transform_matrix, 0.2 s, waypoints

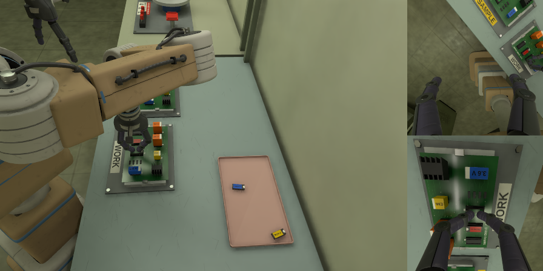R 290 -141 49, -1 1 -100, -64 77 1, 3, tips 0 -9 146, 0 11 147. L 310 149 274, 0 0 -100, 0 -100 0, 126, tips 0 75 146, 0 -74 147. Base. Camera -62 -591 724, 57 34 -74, 56 -83 5
right matrix: -0.771 -0.637 -0.005 0.290 -0.637 0.771 0.011 -0.141 -0.003 0.012 -1.000 0.049; gripper: 0.003; thumb: 0.000 -0.009 0.146; index: 0.000 0.011 0.147
left matrix: 1.000 0.000 -0.001 0.310 0.000 -1.000 0.000 0.149 -0.001 0.000 -1.000 0.274; gripper: 0.126; thumb: 0.000 0.075 0.146; index: 0.000 -0.074 0.147
base: 0.000 0.000 0.000

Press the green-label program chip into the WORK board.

right matrix: -0.771 -0.637 -0.005 0.290 -0.637 0.770 0.011 -0.140 -0.003 0.011 -1.000 0.044; gripper: 0.000; thumb: 0.000 -0.004 0.146; index: 0.000 0.006 0.147
left matrix: 1.000 0.000 -0.001 0.309 0.000 -1.000 0.000 0.149 -0.001 0.000 -1.000 0.274
